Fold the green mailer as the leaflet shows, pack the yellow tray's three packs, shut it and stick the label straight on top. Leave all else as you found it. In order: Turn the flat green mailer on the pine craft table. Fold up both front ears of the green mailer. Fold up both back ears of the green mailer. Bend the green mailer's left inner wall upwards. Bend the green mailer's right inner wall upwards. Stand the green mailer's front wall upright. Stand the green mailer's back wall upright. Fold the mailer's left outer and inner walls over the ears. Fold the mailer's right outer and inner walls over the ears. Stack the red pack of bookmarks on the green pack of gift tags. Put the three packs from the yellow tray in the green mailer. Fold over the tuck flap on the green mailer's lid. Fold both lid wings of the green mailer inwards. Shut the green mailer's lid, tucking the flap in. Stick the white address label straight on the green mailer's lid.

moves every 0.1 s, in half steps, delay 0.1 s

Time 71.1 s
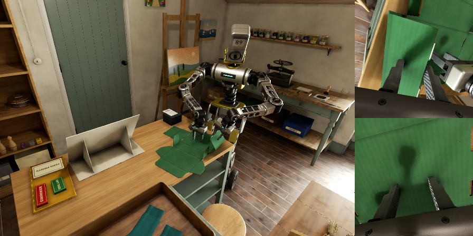C530 R549717547500600500419500559050e524645612 L575693523467592524426460554035e661635530

R501516497 L483488514502500503515
R500522500 L468482527503500505500
R500524500 L476508519
L496544501501500502500
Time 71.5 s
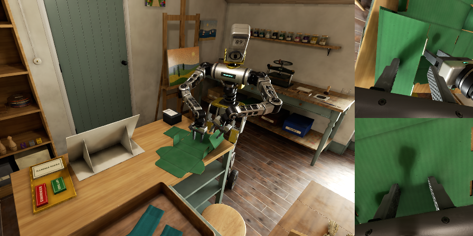C530 R549717546500600500419500559050e524645612 L571691527465590525427457554050e659635530

L505562494e502518506
L504564495
L501560497
L501554497
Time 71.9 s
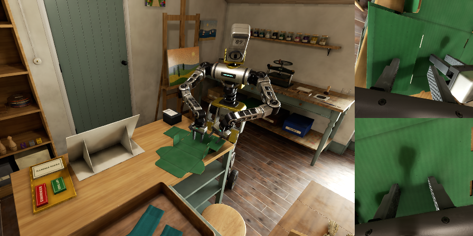C530 R549717546500600500419500559050e524645612 L572702526465590525428457554050e659638531

L499536498
L496512501
L489472505
R500518500 L482438510500502500500
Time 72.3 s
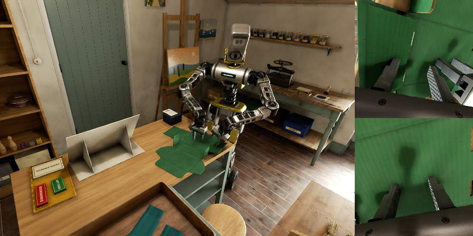C530 R549717546500600500419500559050e524645612 L571705527465590525427457554050e658641532

R497490502 L481418511497514499500
R490458507500500500505 L485422510492530498500
R468446520 L485454517486546497500
R441464538499500498504 L481492525482556498500e454480500
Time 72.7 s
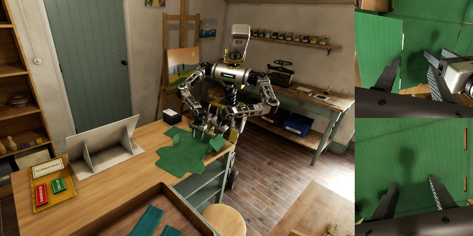C530 R546711549499600500419500559055e519643614 L568690530471592526440461570050e654634530

R428484544498500497500 L478514525482560498500
R428494547498500497504e449486559 L477514520481562496500
R431498547 L481514522481560496500
R430498546499500498504 L483514521480560499500
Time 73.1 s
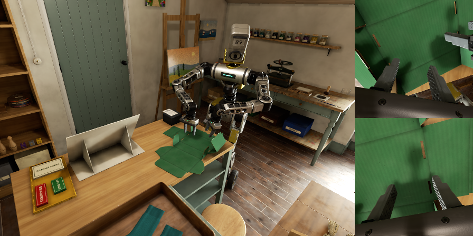C530 R530708559501600498419502559063e508640627 L563693535484596522477474594050e643632532

R430498546498500497500 L483516521482560498500
R428498547498500497504 L480514521481560496500
R428498547 L480514524479560497500
R428498547501500497504 L480516524480560499500
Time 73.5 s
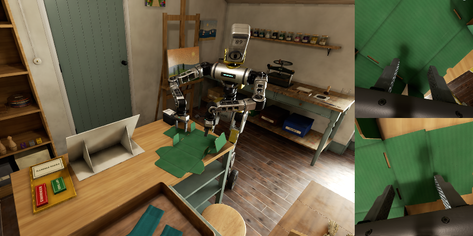C530 R517708567503600497420505559071e503639637 L559696539494599514516487598050e636632534

R430504546 L481524522482560498500
R434514542499500498500e486490543 L482538520482556498500e464502518
R457532529 L486572515487538499500e469522521
R477546513 L493596507494518499500e478542525
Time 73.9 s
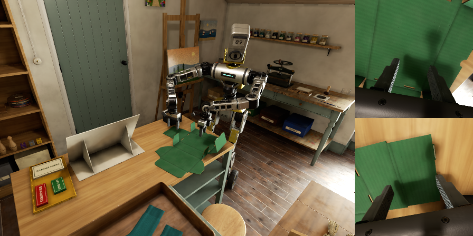C530 R502711577505600496420506559075e499637649 L555705544499600501557500582050e626634539

R493548505 L499590503499506498500
R498536501 L500562500
R500520500 L500530500498500501500
L501518502
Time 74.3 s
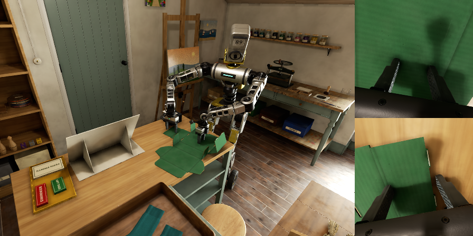C530 R501717578504600496420506559075e500640648 L555717544499600500559500581050e623640543

hold
hold
R514508488
R525508480
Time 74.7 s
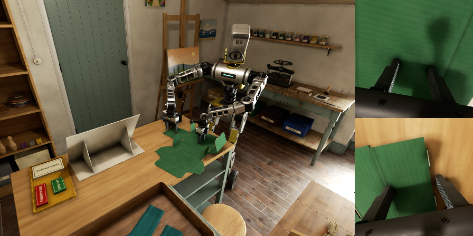C530 R501718578504600497420505559075e500640648 L555717544499600500559500581050e623640543

R527506479
R515504487497500495500
R514494488
R515482487
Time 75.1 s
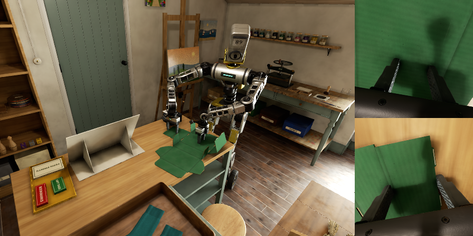C530 R502718577503600498420504560076e500641646 L555717544500600500559500581050e623640543

R517468486
R520460484
R525460483
R528462481
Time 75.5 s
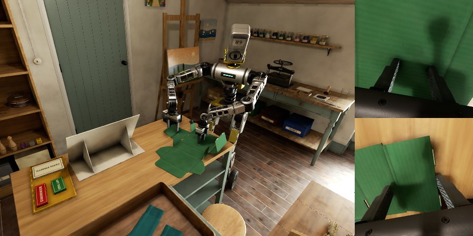C530 R504710575503600497420504560076e499638647 L555717544500600500559500581050e623640542

R533464477
R531470479
R510486493e497488502
R485506513497500495500
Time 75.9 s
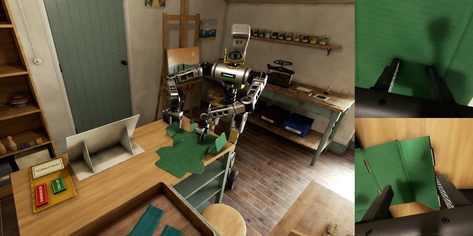C530 R507703573504600497420505559075e499635645 L555717544499600500559500581050e623640543

R470526520494500492500
R470542520493500490480 L498518504
R468552520494500492500
R467554523495500493472
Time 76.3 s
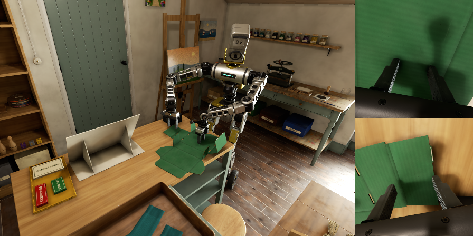C530 R501711578509599493420512559055e498638651 L555717544500600500559500581050e623640543

R474544518
R482530512499500498500
R492516503
hold
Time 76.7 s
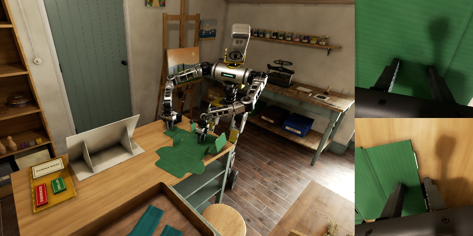C530 R498717580511599491420514559035e499640653 L555717544500600500559500581050e623640543

R496508501
L499518503
R497508499
R503508493
R509506489
R511496488497500495500
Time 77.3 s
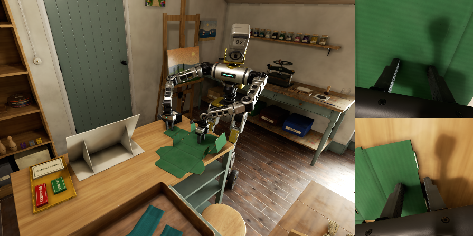C530 R498717580511599492421513559036e499640652 L555717544500600500559500581050e623640543

R511482488492498488500
R508468490487500485500
R513462487485500481500
R520456484486500480500
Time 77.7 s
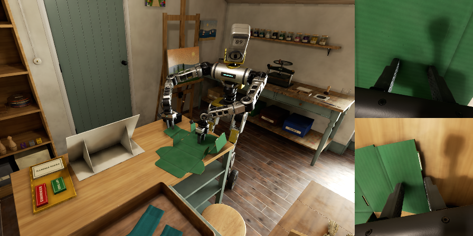C530 R500713579519597486422524558036e498640654 L555717544500600500559500581050e623640543

R525456480488498482500
R520472484491498487500
hold
R502500496
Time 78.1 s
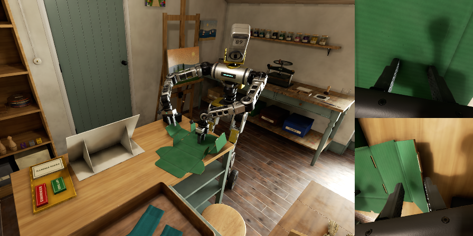C530 R503705576529593479425536555036e498638657 L555717544500600500559500581050e623640543

R501500497500500500500
hold
R499502498
R504496495499500498515
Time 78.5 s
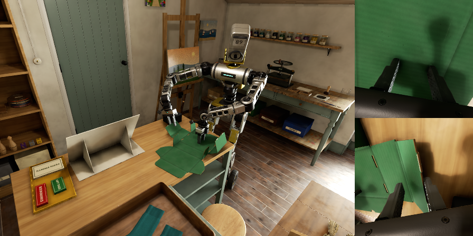C530 R504705576529593478425536555036e498638657 L555717544500600500559500581050e623640543

R527464476495500493500e495484493
R554430458492500488500
R569424448
R575438444
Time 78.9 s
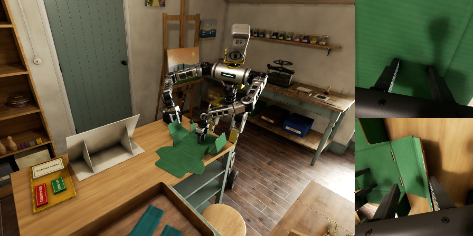C530 R511695570533591475427542554051e497636656 L555717544500600500559500581050e623640543

R579458439
R577478440499500498500
R556508457
R529534475
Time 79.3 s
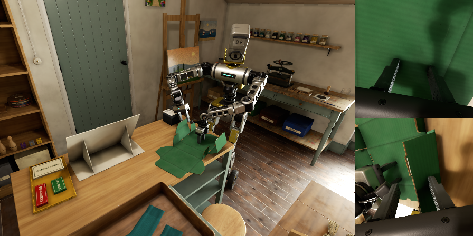C530 R529687557533591475427542553051e500636643 L555717544500600500559500581050e623640543

R507550493
R496560501
R492562503
R492568503e507520500
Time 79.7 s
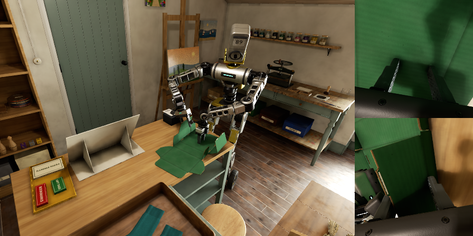C530 R530695557534590474427543553049e501639642 L555717544499600500559500581050e623640543

R492590503503500501500
R496596501
R502564496
R513536491 L499518503
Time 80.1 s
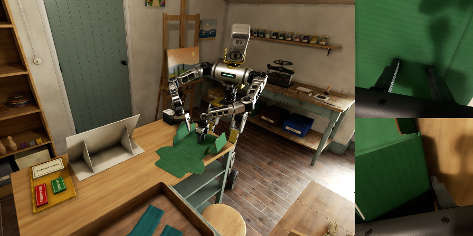C530 R527705558532592476427540555055e502642641 L555717544500600500559500581050e623640543

R520496486
R529460485498500497492
R533424495494502502500
R535408515490502510491
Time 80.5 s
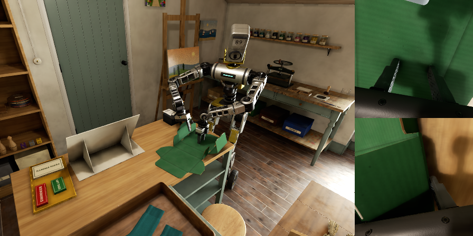C530 R531699557530592475426539554048e502640641 L555717544500600500559500580050e624640542

R526448552488506525500 L499518506
R531492573486508536496
R539514582488508542500
R544518582487508545497e497508521
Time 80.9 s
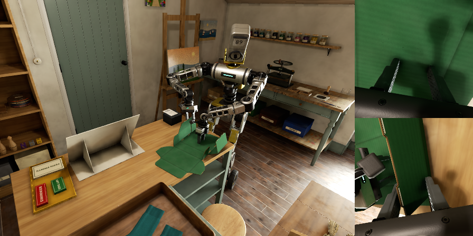C530 R538693571505594466420524555041e498636651 L555717544500600500559500580050e623640543

R544520582486508543500
R538520576485508542491
R521540549488508535500
R505560518490506528495
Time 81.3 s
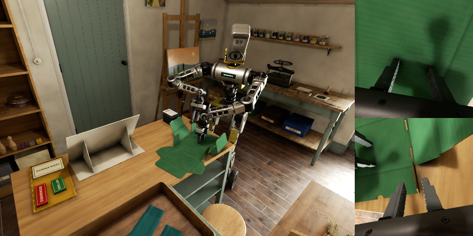C530 R546699586474587457419505558029e501644650 L555717544500600500559500580050e623640543

R493564493e522534483 L501518504
R488552479499500506500e511514488
R488530482
hold
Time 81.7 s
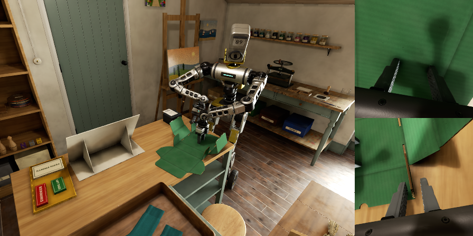C530 R545709584467584456420500559024e504649648 L555717544500600500559500580050e623640543

hold
R499500498
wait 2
R499502498
R498502497
hold
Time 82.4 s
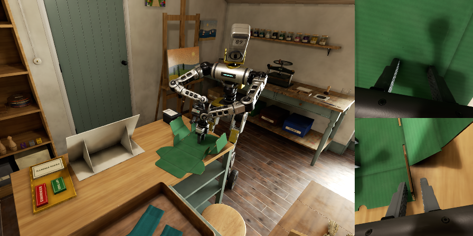C530 R545709584468584456419500559024e504649648 L555717544500600500559500580050e623640543

hold
hold
R510464518501502497505
R514428534500502493506
R487420531499500484500
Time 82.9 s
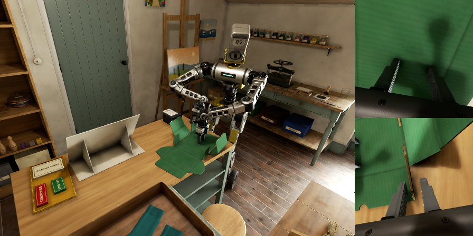C530 R546704586469584456420501560030e502647650 L555717544500600500559500580050e623640543

R454432517497498475500
R435442508496496469500
R430450500496496466500
R425456493496498466500
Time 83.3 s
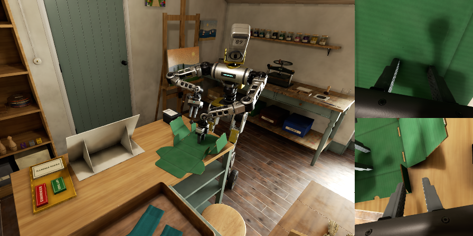C530 R538691590483587454420515558030e497635665 L555717544500600500559500580050e623640543

R423462487496496466500
R421478474499494467500
R419492459502492467500
R418504447503490469500
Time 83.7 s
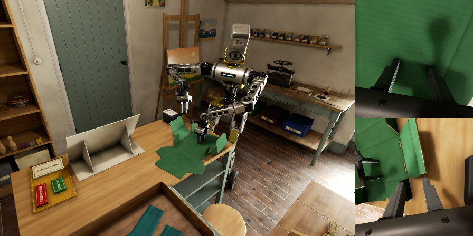C530 R520683586509587452426538555030e496624680 L555717544500600500559500580050e623640543

R426518444505490472496e491510448 L501518504502498503500
R458544446504492478500e494522434 L501518504505498507500
R493568451503496486496e499532438 L501518504510498510500
R515572465501498494500 L501518504512498514500
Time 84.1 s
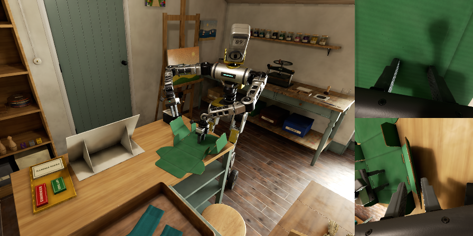C530 R508687576527585455430549552026e495627671 L555717544498600501559500580050e624640542

R520556476500500500476 L501518504513498515500
R513534491 L501518504512498514500
R509514496501500502500 L501518504511500512500
R511516495511498512500 L499518506508500509500
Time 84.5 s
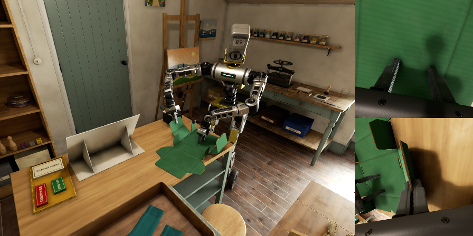C530 R509697571528585456431550552002e496632664 L555717544487599509559500580050e631642539

R513518494519498524500
R513520494524500527500 L501518504
R513520494524498527500
R513522494524498527500
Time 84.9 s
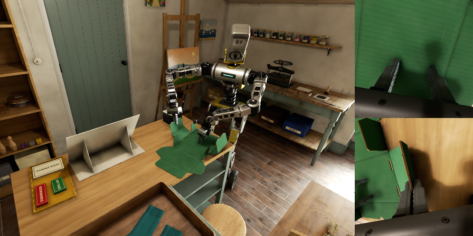C530 R510700571511594469423528558002e496630656 L555717544485598511559500580050e632642539

R510522493524500527500
R510524493524500527500 L501518504
R510524493524500527500e517496433
R511524495525500529500
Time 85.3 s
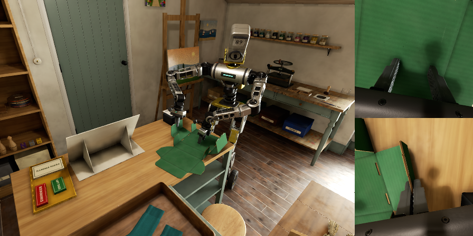C530 R511704570488598486420499560002e498630642 L555717544485598511559500580050e632642539

R509524496525500529500
R509522496525500529500
R508520497525500529500 L499518506
R508516497526502531500
